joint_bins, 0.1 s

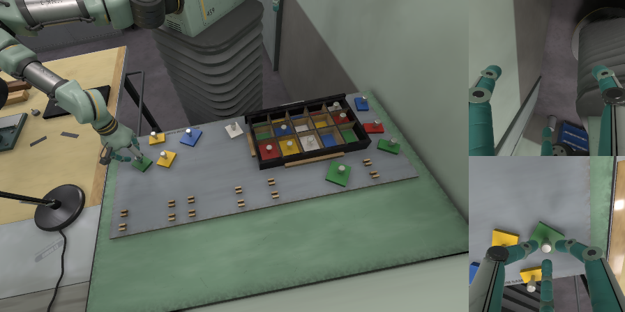R joints 62 120 -101 132 -122 64 -11, 123 -521 74, 0 0 -100, -99 -15 0, 30, tips 0 -24 146, 20 12 147, -20 12 147. L joints 158 12 -131 131 -60 85 -41, 263 158 353, -12 39 -92, 4 -92 -39, 142, tips 0 82 147, 71 -41 147, -71 -41 147. Torso joints 384. Base. Camera 690 -552 679, -41 33 -85, 75 65 -11

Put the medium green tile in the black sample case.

128 127 125 127 126 126 130 40 128 130 128 126 127 128 130 127 128 128 128 128 128 128 128 128 255 128 128 128 128 128 128 128 128 128 128 128 128 128
